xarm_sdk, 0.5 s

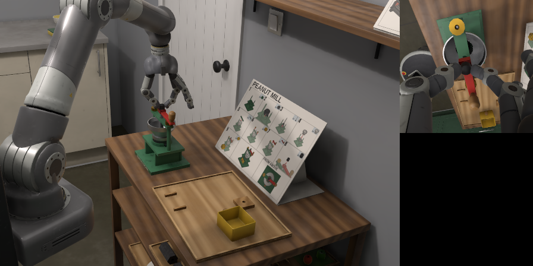R 655 217 231, 3 -2 -100, 82 -58 3, 12, tips 0 -20 175, 30 95 176, 0 16 178, -30 94 176. Camera -350 -863 855, 67 60 -45, 68 -73 4
arm.set_servo_cartesian([654.8, 217.0, 231.4, 178.1, -0.2, 54.8])
arm.set_gripper_position(69)
arm.move_thumb(0.0, -19.7, 175.4)
arm.move_index(30.3, 94.5, 176.2)
arm.move_middle(0.0, 16.0, 177.9)
arm.move_ring(-30.3, 94.3, 176.2)

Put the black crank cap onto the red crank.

arm.set_servo_cartesian([654.9, 217.2, 228.3, 178.0, -0.3, 54.8])
arm.set_gripper_position(0)
arm.move_thumb(0.0, -20.7, 175.8)
arm.move_index(30.3, 94.4, 176.3)
arm.move_middle(0.0, 16.1, 177.9)
arm.move_ring(-30.3, 94.1, 176.3)
